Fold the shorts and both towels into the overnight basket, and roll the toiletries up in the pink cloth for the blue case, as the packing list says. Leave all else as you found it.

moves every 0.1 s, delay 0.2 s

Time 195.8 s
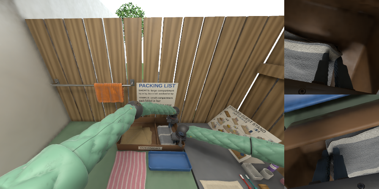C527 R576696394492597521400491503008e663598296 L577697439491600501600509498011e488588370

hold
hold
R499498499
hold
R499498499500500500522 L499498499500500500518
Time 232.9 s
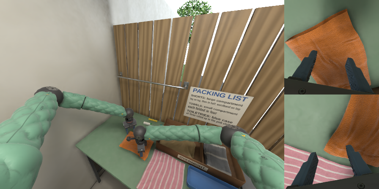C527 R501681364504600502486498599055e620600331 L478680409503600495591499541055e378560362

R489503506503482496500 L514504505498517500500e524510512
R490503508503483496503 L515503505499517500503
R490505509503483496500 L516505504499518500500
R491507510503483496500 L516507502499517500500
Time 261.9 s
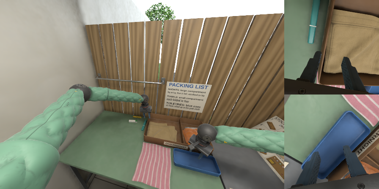C527 R589656343499600506440495580045e686562271 L515665441516599495595483474039e409562376

R507501483497518505500 L485520520
R506502483497518504497 L487522518501500500496
R505502484498516504500 L491522514
R504503484498516504500 L494522510e520521503
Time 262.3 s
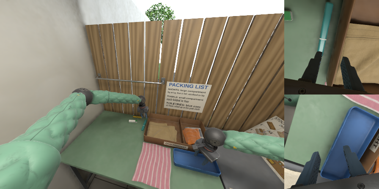C527 R592658336493600503464495593045e690564261 L509673451516599494595483473035e410568376

R504502485498515504500 L497520507e521518503
R503502486498514504500 L498520504
R503502487498512503500 L499519502
R502502488498512503500 L500519502
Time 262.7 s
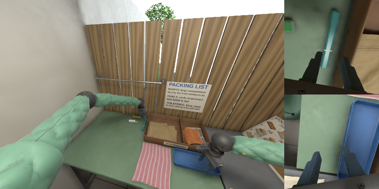C527 R594659330487599502487496599042e693565251 L507683455516599495595483473035e414574376

R501502489498511503500 L499519501
R501501491498509502500e501501496 L499516500
R500500494499505501500e499499502 L499508500
L499502499
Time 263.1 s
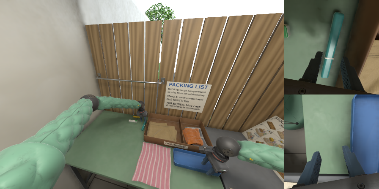C527 R595660325483599502504499600042e694567244 L507691456516599495595483473035e417580377

hold
hold
hold
hold
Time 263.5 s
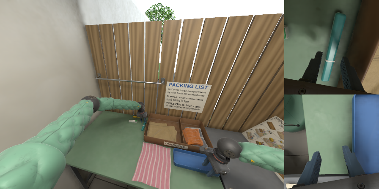C527 R596661324482598501507500600042e695567243 L507694456516599495595483473035e418582376

R498498500 L498498499
R497498500 L497497499
hold
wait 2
L500500499
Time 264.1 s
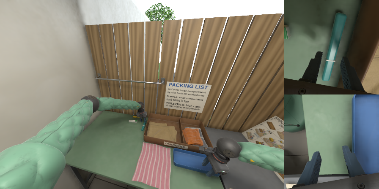C527 R595661324482598501507500600042e695567244 L506693456516599495595483473035e418582376

R499499499 L500502498
L500504498
L500504498500499500500
L501504499
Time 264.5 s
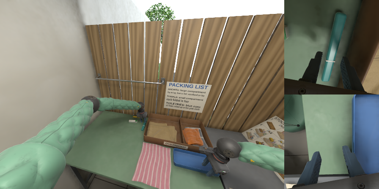C527 R595661324482598501507500600042e695567244 L507694456516599495595483473035e418582376

L500504499
L500504498500500499500
L499504498
L499504499
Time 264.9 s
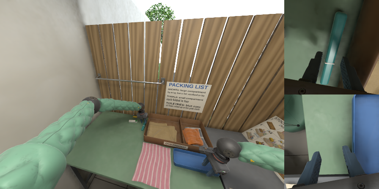C527 R595661324482598501507500600042e695567244 L507697456516599495595483474035e419584376

L500504499
L500504499500499500500
L500504499
L500504499
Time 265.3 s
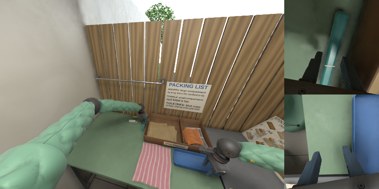C527 R595661324482598501507500600042e695567244 L508699456517598495595483474035e420585376

L500504499
L499504499
L499504499
L499503499
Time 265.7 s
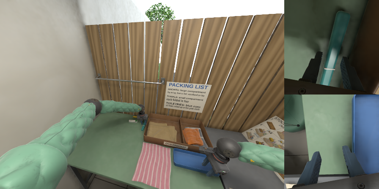C527 R595661324482598501507500600042e695567244 L508702456517598495595483474035e421587376

hold
hold
hold
L499499499500500500497
hold
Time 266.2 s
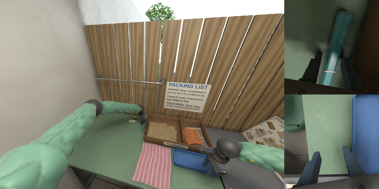C527 R595661324482598501507500600042e695567244 L508703456517598495595483475035e422588376

L499498499500500500497
hold
L499498499500500500497
hold
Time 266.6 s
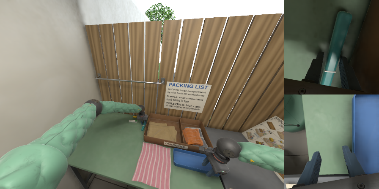C527 R595661324482598501507500600042e695567244 L508703456517598495595483475030e422588376

L499499499500500500497
hold
L499498498500500499497
hold
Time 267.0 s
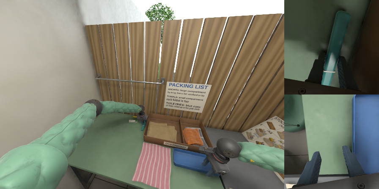C527 R595661324482598501507500600042e695567244 L508703456516599495595483475024e422588376

hold
L499499499501500500497
hold
hold
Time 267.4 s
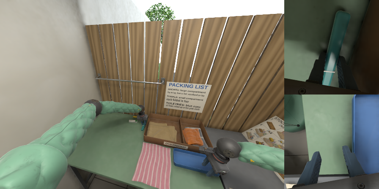C527 R595661324482598501507500600042e695567244 L508703456517598495595482475022e421588376

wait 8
L498494499
L497490499
L497485499500501500500
L497483499
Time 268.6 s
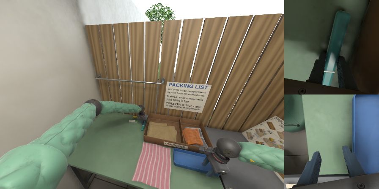C527 R595661325482598501507500600042e695567244 L508703456517598495595482474022e421588376

L497483499
L497487499
L498492498
hold
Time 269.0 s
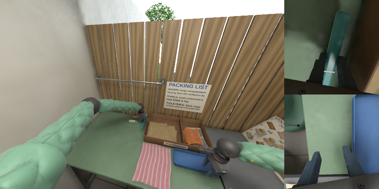C527 R595661324482598501507500600042e695567244 L507697456517598495595482474022e418584376

hold
hold
L494491494
L488483488e491491500
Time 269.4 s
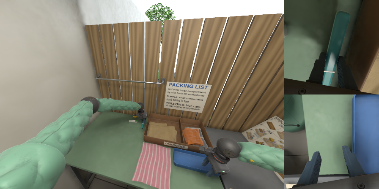C527 R595661324482598501507500600042e695567244 L507695455517598495595482474022e417583376

L484477484
L485477482
L485478480499500501500
L485479478
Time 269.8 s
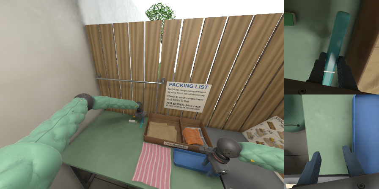C527 R595661324482598501507500600042e695567244 L502688450517598496595482474022e410577375

L486480476
L487484473500499500500
L489488470500495500500e484491495
L490492467500491500500e484491494
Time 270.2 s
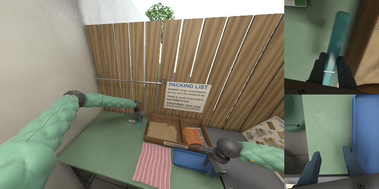C527 R595661325482598501507500600042e695567244 L497680441516599495595483474022e399571373

L492494463500487500500e483493493
L494495459499484499500e482494492
L496496456499483499500
L497495454500482500500
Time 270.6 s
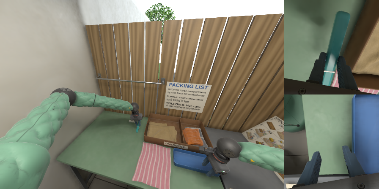C527 R596661325482598501507500600042e695567244 L494678427517599498598483488022e389565369

L498497453500482500500
L500497455499482500500e492498496
L501498457499481500500e496498498
L504498460500481500500
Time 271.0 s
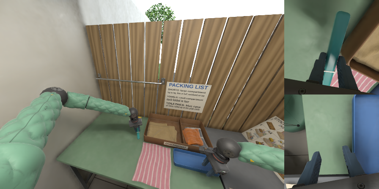C527 R596661325482598501507500600042e695567244 L493677408517598503597483515022e381562365

L506499463500481500500
L508501465499481500500
L511502466499481500500
L514503469500481500500
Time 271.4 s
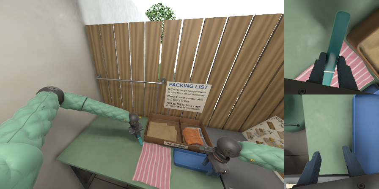C527 R596660325482598501507500600042e695567244 L495676392515599507590483541022e378561364

L517504470500482500500
L518505471500482500500e521514510
L518506472500482499500e523514510
L519507472500483499500e523519509
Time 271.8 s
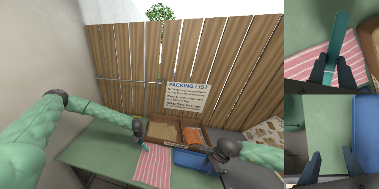C527 R596660325482598501507500600042e695567244 L502678379513599511575483564022e381566365

L518508475500484500500e524520509
L519508475500484500500
L517508477500485500500
L516509479500486500500
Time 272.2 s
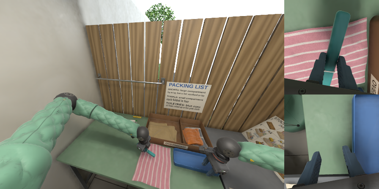C527 R596661325482598501507500600042e695567244 L510682368510599514556483581022e390573369

L515511480500487499500
L514513481500489499500
L513516483500490500500e523520504
L512517485500491500500e524520503
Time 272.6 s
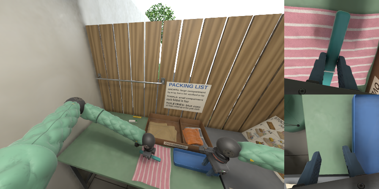C527 R595661325482598501507500600042e695567245 L517687359507599515539483591022e398582371

L512518486500492500500e522521502
L510516487500493500500
L506509492
hold
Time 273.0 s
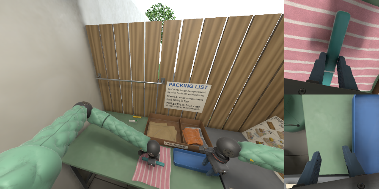C527 R595661325482598501507500600042e694567245 L523694353505599516527483595022e407590372

L499499499500499499500
hold
L499498500500500500500
hold
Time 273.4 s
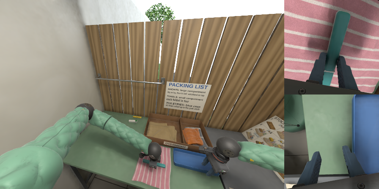C527 R595661325482598501507500600042e694567245 L524696351505599516523483596022e409593372

L499501500
L499504499
L499505499
L499504499
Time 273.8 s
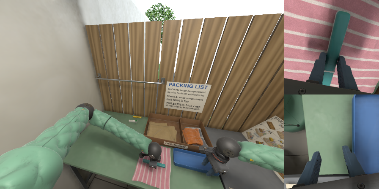C527 R595661325482598501507500600042e694567245 L524697352504599516524483596022e409593372

L499504499501500500500
L499505499
L499505499
L498505500
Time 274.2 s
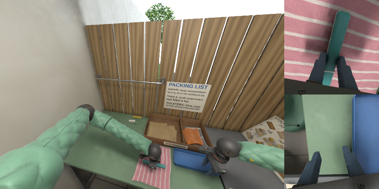C527 R595661325482598501507500600042e695567245 L524699352504598517524483596022e410595372

L498505500
L499503499
hold
L499499500
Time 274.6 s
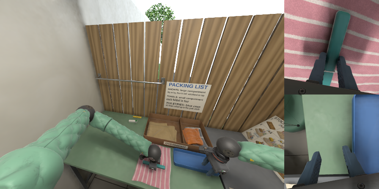C527 R595661325482598501507500600042e694567245 L524702352504598517524483596022e410597372

hold
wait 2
L499499499
L499500499
hold
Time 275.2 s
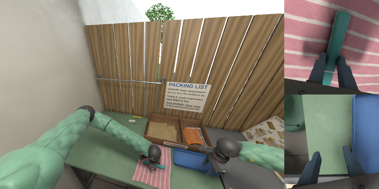C527 R595661325482598501507500600042e694567245 L524702352504598517524483596022e410597372

hold
hold
L499499499500501501514
hold
L499499499500500500500
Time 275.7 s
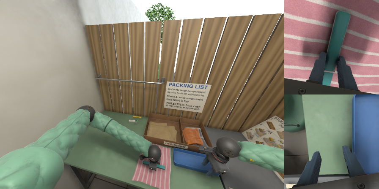C527 R595661325482598501507500600042e694567245 L524702352504598517524483596022e410597371

hold
hold
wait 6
L498485499500500500504
L498472498500500500509e498484504
